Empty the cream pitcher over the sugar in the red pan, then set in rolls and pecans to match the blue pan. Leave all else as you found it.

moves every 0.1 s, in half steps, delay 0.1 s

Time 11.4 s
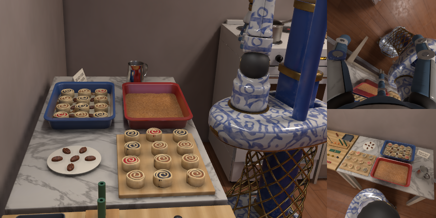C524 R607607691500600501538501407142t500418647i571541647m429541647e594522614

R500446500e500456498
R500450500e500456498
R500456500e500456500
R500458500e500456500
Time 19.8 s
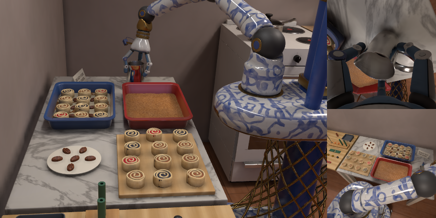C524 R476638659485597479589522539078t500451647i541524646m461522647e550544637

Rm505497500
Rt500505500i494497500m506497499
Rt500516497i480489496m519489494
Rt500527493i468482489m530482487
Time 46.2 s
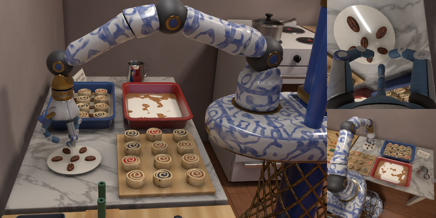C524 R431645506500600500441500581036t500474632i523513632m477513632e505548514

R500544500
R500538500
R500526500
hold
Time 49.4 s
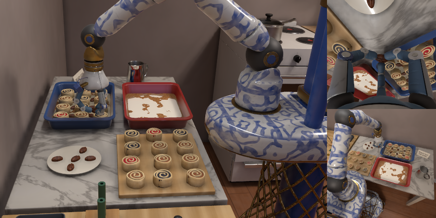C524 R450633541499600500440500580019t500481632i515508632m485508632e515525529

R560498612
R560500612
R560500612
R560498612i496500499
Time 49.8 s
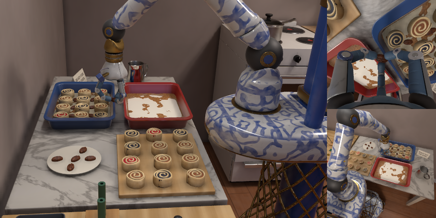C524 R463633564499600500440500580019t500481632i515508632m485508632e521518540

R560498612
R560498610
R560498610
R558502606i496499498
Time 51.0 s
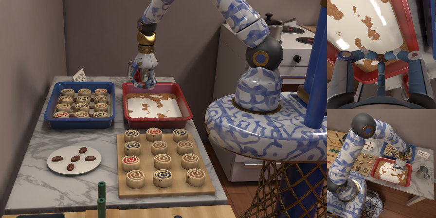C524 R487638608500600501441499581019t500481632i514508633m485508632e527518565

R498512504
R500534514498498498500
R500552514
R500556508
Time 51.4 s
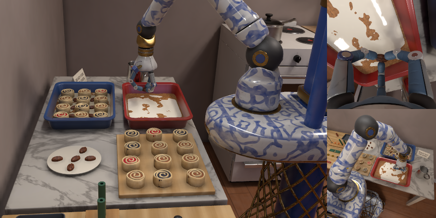C524 R487642610501600500441500580019t500481632i514508633m485508632e526521567

R500550500
R500544500
R500530500
hold
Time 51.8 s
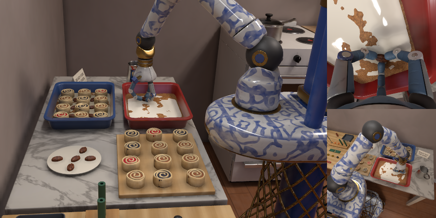C524 R487653610501600500441500580019t500481632i514508633m485508632e522527571

Ri496498497m505498498
hold
hold
hold
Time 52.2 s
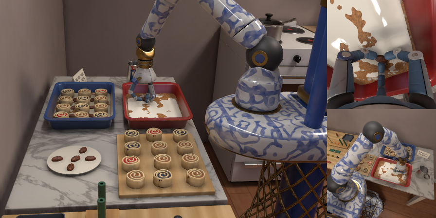C524 R487653611500600500441500580019t500481632i515508633m485508632e521528571

hold
R502500500t500499500i499500499m501500500
Rt500495501i505503500m496503501
R500500498t500493501i508505500m492505501
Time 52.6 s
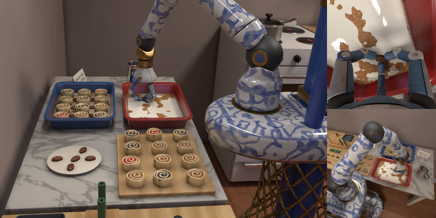C524 R487653611500600500441500580020t500480632i515508632m485508632e521528571

Ri508505500
R500498500
Rt500498500m497502500
R500494500t500499500m498501500
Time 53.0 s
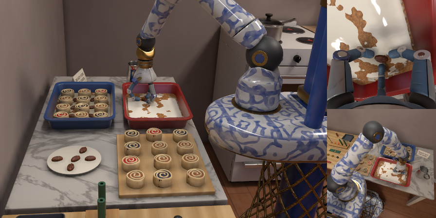C524 R487653610501600500441500580036t500474633i523513632m478513633e521528571

R500468500m499500500
R498438496
R492416472500496500500
R482414442500492500500m501500500
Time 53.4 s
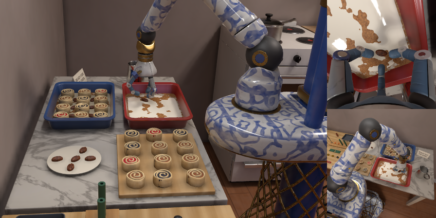C524 R487644610500600500440500580038t500473633i523513632m476513633e524524569

R472440410500488500500
R466470388500484500500
R462490376498482498500
R460498374498482498500
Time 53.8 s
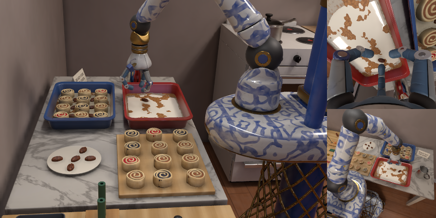C524 R480633589500600501433499574037t500473633i523513632m477513633e528515556

R460500374498484500500
R462500374500484500500
R462500374500482500500
R460500374498482500500
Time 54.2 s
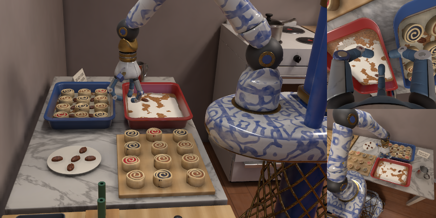C524 R472633562500600501424500565037t500473633i523513632m477513633e526513544

R460500376498482500500
R460498376498482502500
R462500374500482502500
R462500376500484500500
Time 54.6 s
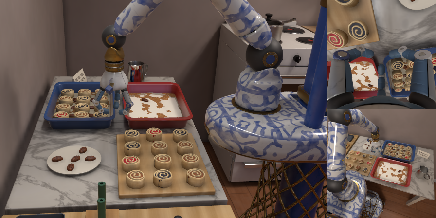C524 R463633536500600500416500554037t500473633i523513632m477513633e524516532

R460500376498484500500
R460500378498482502500
R464508386498484502500
R470518402498486500500
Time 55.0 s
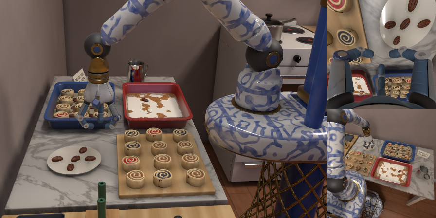C524 R455633509500600500410500543037t500473633i523513632m477513633e520522520

R480528434500490500500
R490532466
R496522488
R498508498498500502500
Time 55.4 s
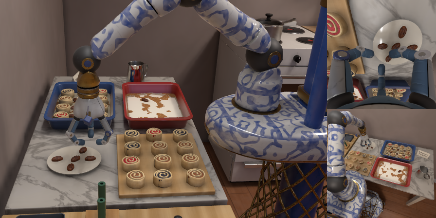C524 R451639497501600501407500538037t500473633i523513632m477513633e516530513

hold
hold
R500500500500476500500
R500500500500452500500
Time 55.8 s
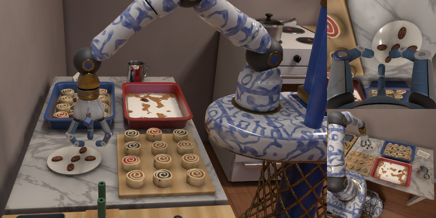C524 R451640497500600500407500536037t500473633i523513632m477513633e515530513

R500500502500438500500
R500500502500432500500
R498500500500432500500
R498500500498438500500
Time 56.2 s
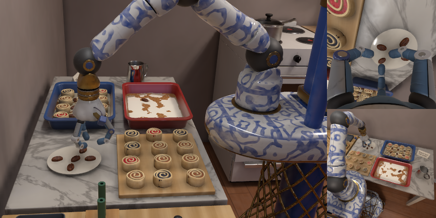C524 R451640497500600500400500490037t500473633i523513632m477513633e514530516

R500500502498450498500
R500500502500464498500
R500500500500482500500
hold
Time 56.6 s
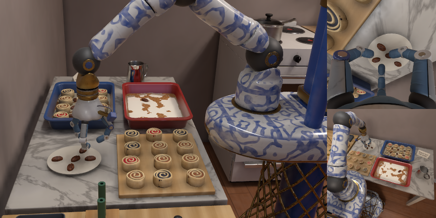C524 R450640497500600500409500458037t500473633i523513632m477513633e513530520

R500500500500500500500
hold
R502504500500502500500
R504516502500508500500
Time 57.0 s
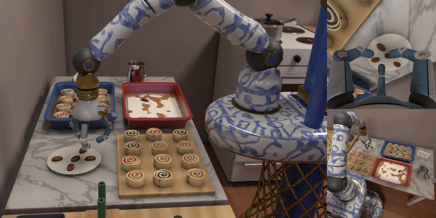C524 R450640497500600500409500458037t500473633i523513632m477513633e513531520

R506532502502514500500
R504546502
R502550500500504500500
R500544500
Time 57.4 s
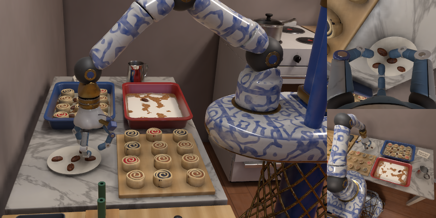C524 R451648497500600500407501464037t500473633i523513632m477513633e511533518

R500534500
R500520500
hold
hold
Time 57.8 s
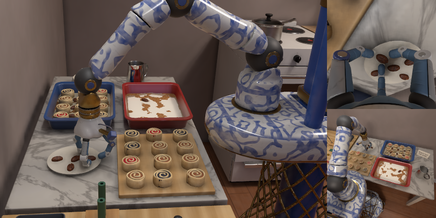C524 R451654497500600500407500464037t500473633i523513632m478513632e509538517

R500502500m499500500
R500504502
R500506502t500501500
Ri500500501m499500501
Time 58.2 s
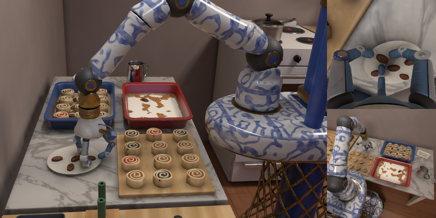C524 R451654497500600500407500464037t500473632i523513632m478513632e509538517

hold
hold
Rt500505500i496498501m503498501
hold
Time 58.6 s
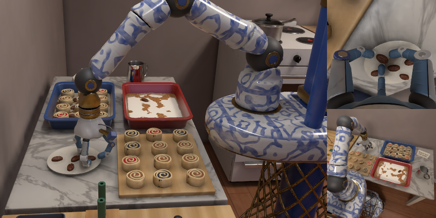C524 R451654497500600500407500464036t500474632i523513632m478513632e509538518

R500506500500500500500i496498501m504498501
Rt500503501i496498501m504498501
Ri496498501m504498501
Rt500503500i496498500m504498500
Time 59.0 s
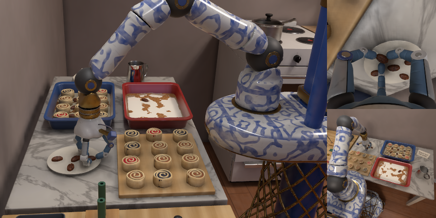C524 R451654497500600500407500464025t500480632i518510632m482510632e509538518

Rt500503500i496498500m504498500
Rt500503500i496498500m504498500
Rt500499500i499500500m501499500
Rt500501499i497498498m503498498
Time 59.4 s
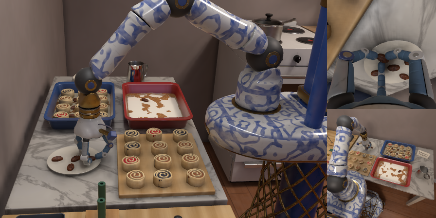C524 R451654497500600500407500464020t500482633i515509633m485509633e509538518

R502502500
R502492500
R502470500
R500444502
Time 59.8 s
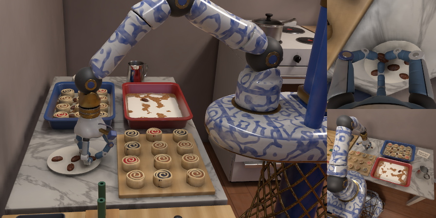C524 R451653497500600500407500464019t500482632i515508632m485508632e509537518

R508424520i496499498m503500498
R522416552
R538430584
R550462610
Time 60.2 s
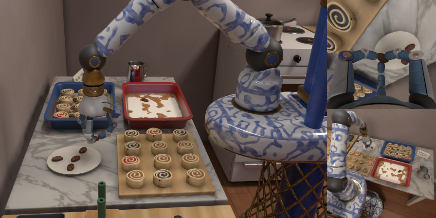C524 R454637505499600500407499464019t500482632i515508632m485508632e515527522

R554488622m504500499
R556498626
R556498626
R556500624
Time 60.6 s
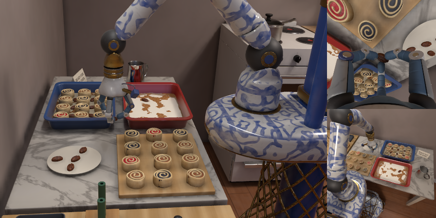C524 R466634530499600500407499464019t500482632i515508632m485508632e523516535

R556500624i496500498
R556500624
R556500626i497499498m503499498
R556500626
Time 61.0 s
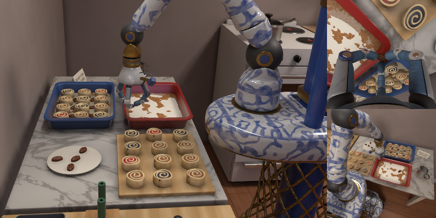C524 R478634557500600500407499464019t500482632i515508632m485508632e531511547

R556500624
R556500624
R554500624
R554500624
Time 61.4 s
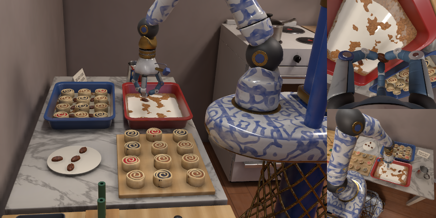C524 R490634584500600500407500464019t500482632i515508632m485508632e537509560

R554502620500500500500
R550506614
R540516590
R524526558
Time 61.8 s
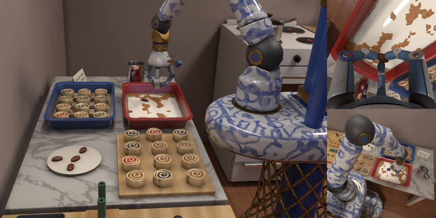C524 R501635609499600499407499464019t500482632i515508632m485508632e542511572

R512524528
R504512510
hold
hold
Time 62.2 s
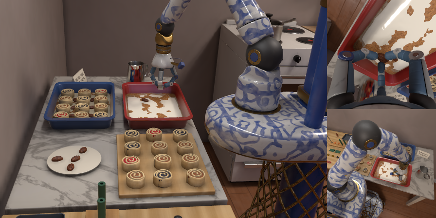C524 R504639614500600500407500464019t500482632i515508632m485508632e542515578

R500522500
R502542500
R500552500502500500500
R500550498
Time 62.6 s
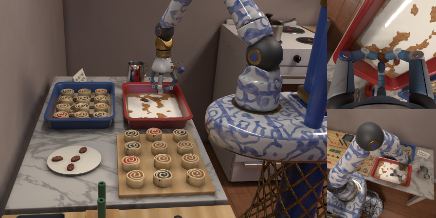C524 R504645614500600500407500464019t500482632i515508632m485508632e540517580

R500544498
R500534500
R500520500
Rt500502499i496498498m504498498
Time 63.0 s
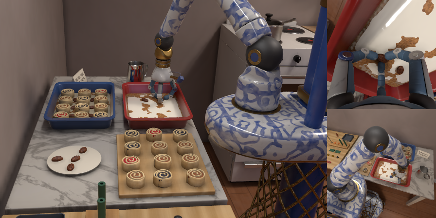C524 R504653614500600501407500464019t500482632i516508632m484508632e536522583

hold
hold
Ri495499499
Rt500501500i496499499m504500499
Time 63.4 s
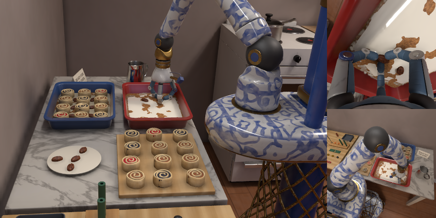C524 R504654614500600501407500464018t500483631i516508632m484507632e536523583

Rt500497501i500501500m500502500
Rt500492501i505504500m495505500
Rt500490502i507506501m493506501
R500500500t500492502i508506501m492505501
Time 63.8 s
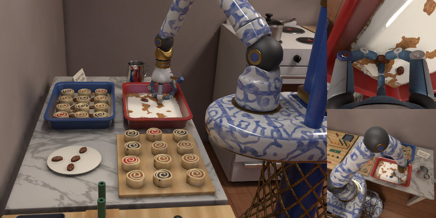C524 R504654614500600501407500464024t500479632i518509631m482510631e536523583

Rt500494501m494504501
Rt500495501i505503501m495503501
hold
hold
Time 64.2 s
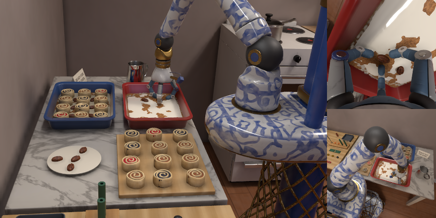C524 R504653614500600501407500464039t500472632i524514632m476514632e536522583

Rt500499501m499501501
Rt500502500i499500500m501500500
Rt500505499i497498499m504498499
hold
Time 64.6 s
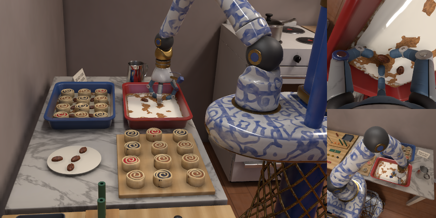C524 R504653614500600501407500464040t500472632i524514632m476514632e536522583

R500500498i497498499
R500486498
R500454500t500498501i501501501m498501501
R496426488
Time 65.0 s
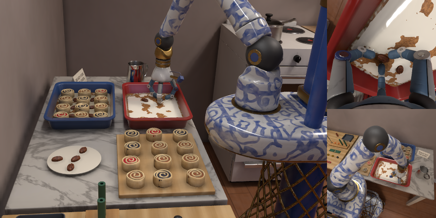C524 R504652614500600501407500464032t500476632i521512631m479512631e536522583

R480412458t500498501
R462420426
R448452396
R440482380
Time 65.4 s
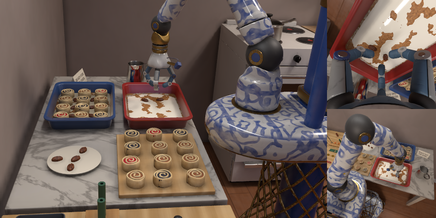C524 R499635603499600501407500464036t500474633i523513632m477513632e541512572

R438496374498498498500
R438500374
R438500374
R438500374
